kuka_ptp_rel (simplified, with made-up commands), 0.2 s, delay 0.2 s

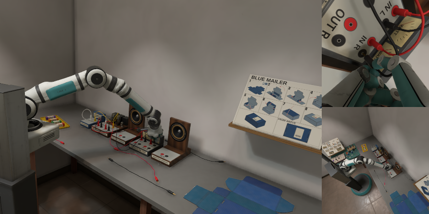R joints 49 60 70 50 43 -58, 637 -468 100, 58 13 -81, 75 -48 46, 21, tips 0 24 109, 7 -5 144, -16 -18 81, -6 5 144, -16 -6 147. Torso joints 704. Base. Camera -771 -934 787, 91 29 -30, 33 -94 9

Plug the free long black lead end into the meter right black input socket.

PTP_REL {A1 -0.07, A2 0.51, A3 -0.56, A4 -0.04, A5 -0.01, A6 0.11}
GRIP(20.2)
